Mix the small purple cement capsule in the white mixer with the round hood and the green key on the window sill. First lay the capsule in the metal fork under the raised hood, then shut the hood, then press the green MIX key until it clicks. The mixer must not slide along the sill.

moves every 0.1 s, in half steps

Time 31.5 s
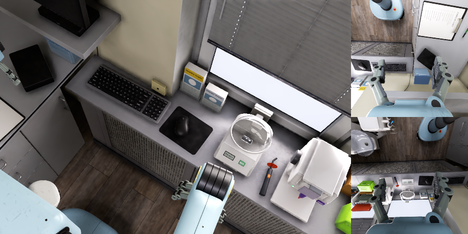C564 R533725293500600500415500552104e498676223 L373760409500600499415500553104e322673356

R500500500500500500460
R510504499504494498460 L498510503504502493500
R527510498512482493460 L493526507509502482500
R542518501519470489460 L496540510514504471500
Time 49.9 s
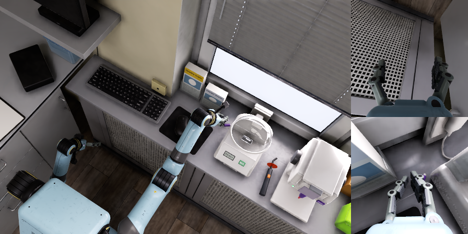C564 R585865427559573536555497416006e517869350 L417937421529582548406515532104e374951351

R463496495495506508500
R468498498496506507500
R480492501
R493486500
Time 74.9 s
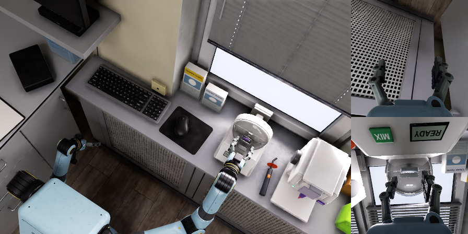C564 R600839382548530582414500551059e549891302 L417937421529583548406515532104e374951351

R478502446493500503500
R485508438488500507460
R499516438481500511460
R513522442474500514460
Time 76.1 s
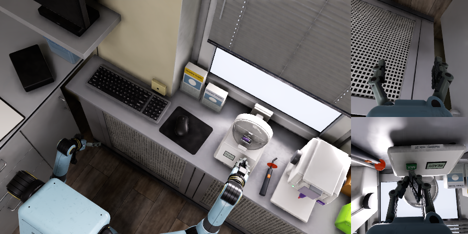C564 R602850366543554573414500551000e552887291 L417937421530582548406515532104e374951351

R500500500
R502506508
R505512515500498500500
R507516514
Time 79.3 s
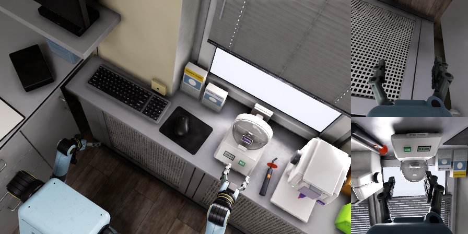C564 R589834349546539580413500550070e554878260 L417937421530582548406515532104e374951351

hold
hold
hold
hold
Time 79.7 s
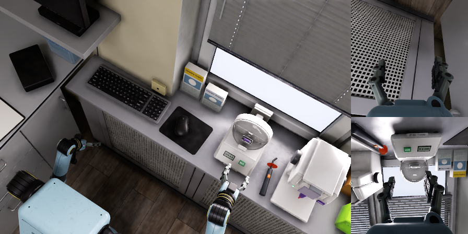C564 R589834349546539580413500550070e554878260 L417937421530582548406515532104e374951351

hold
hold
hold
hold
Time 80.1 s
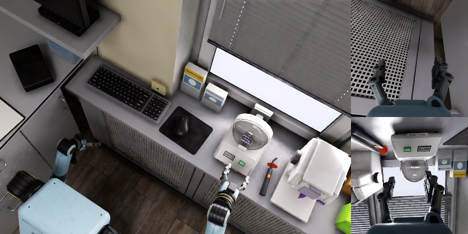C564 R589834349546539580413500550070e554878260 L417937421530582548406515532104e374951351

hold
hold
hold
hold
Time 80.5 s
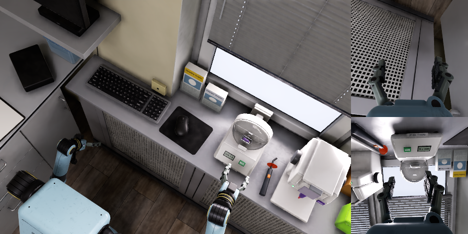C564 R589834349546539580413500550070e554878260 L417937421530582548406515532104e374951351

hold
hold
hold
hold
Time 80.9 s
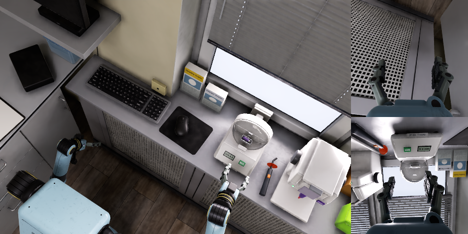C564 R589834349546539580413500550070e554878260 L417937421530582548406515532104e374951351

hold
hold
hold
hold
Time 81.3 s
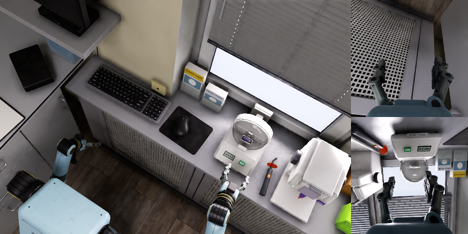C564 R589834349546539580413500550070e554878260 L417937421530582548406515532104e374951351

hold
hold
hold
hold
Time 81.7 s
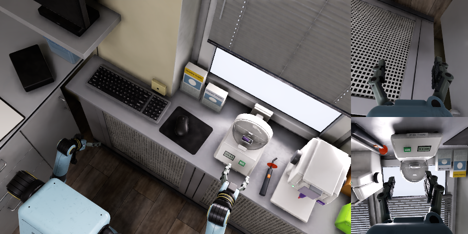C564 R589834349546539580413500550070e554878260 L417937421530582548406515532104e374951351

hold
hold
hold
hold
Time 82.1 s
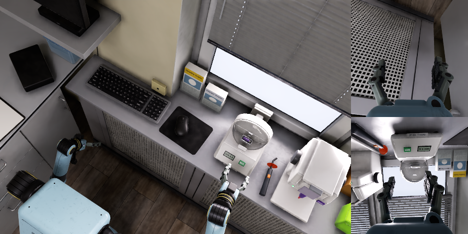C564 R589834349546539580413500550070e554878260 L417937421530582548406515532104e374951351

hold
hold
hold
hold
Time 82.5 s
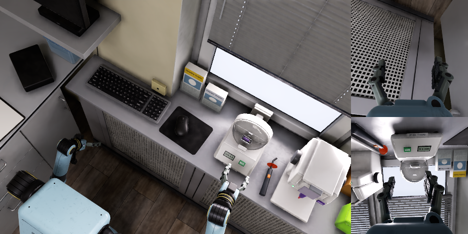C564 R589834349546539580413500550070e554878260 L417937421530582548406515532104e374951351

hold
hold
hold
hold
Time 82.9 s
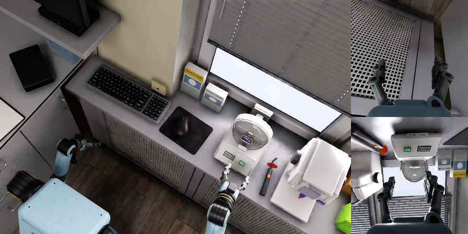C564 R589834349546539580413500550070e554878260 L417937421530582548406515532104e374951351

hold
hold
hold
hold
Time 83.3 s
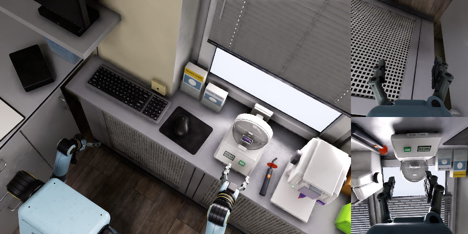C564 R589834349546539580413500550070e554878260 L417937421530582548406515532104e374951351

hold
hold
hold
hold
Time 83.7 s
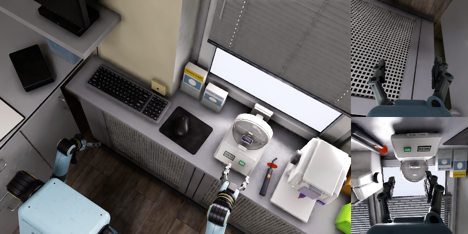C564 R589834349546539580413500550070e554878260 L417937421530582548406515532104e374951351

hold
hold
hold
hold
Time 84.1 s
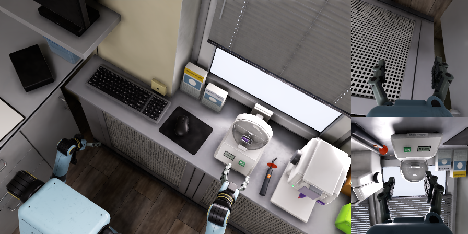C564 R589834349546539580413500550070e554878260 L417937421530582548406515532104e374951351

hold
hold
hold
hold
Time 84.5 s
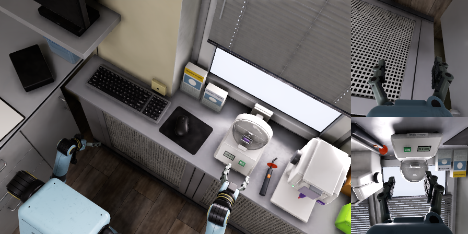C564 R589834349546539580413500550070e554878260 L417937421530582548406515532104e374951351

hold
hold
hold
hold
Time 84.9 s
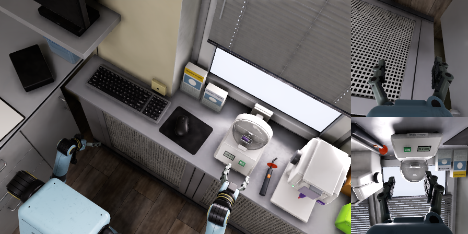C564 R589834349546539580413500550070e554878260 L417937421530582548406515532104e374951351

hold
hold
hold
hold
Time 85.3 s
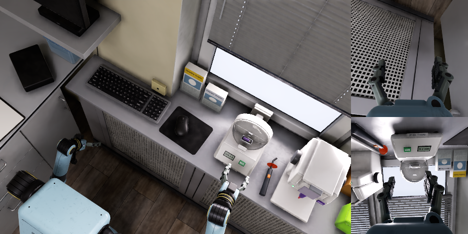C564 R589834349546539580413500550070e554878260 L417937421530582548406515532104e374951351

hold
hold
hold
hold
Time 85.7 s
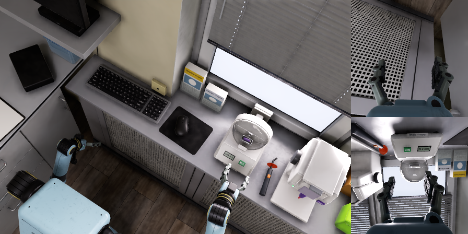C564 R589834349546539580413500550070e554878260 L417937421530582548406515532104e374951351

hold
hold
hold
hold
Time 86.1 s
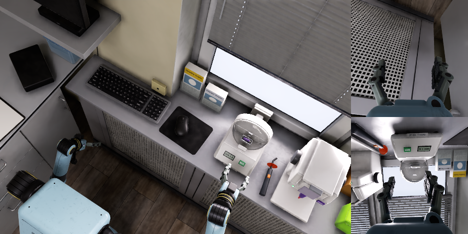C564 R589834349546539580413500550070e554878260 L417937421530582548406515532104e374951351

hold
hold
hold
hold
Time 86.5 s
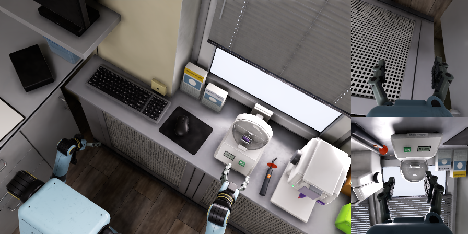C564 R589834349546539580413500550070e554878260 L417937421530582548406515532104e374951351

hold
hold
hold
hold
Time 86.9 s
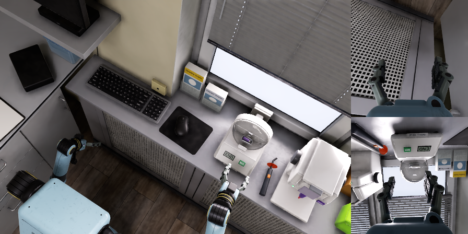C564 R589834349546539580413500550070e554878260 L417937421530582548406515532104e374951351

hold
hold
hold
hold
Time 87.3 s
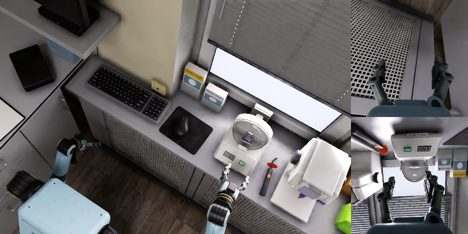C564 R589834349546539580413500550070e554878260 L417937421530582548406515532104e374951351

hold
hold
hold
hold
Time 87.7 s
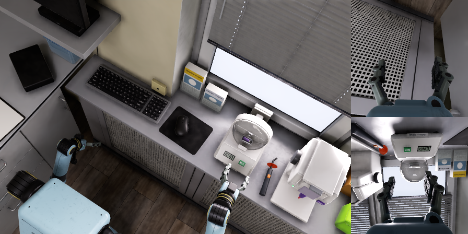C564 R589834349546539580413500550070e554878260 L417937421530582548406515532104e374951351

done
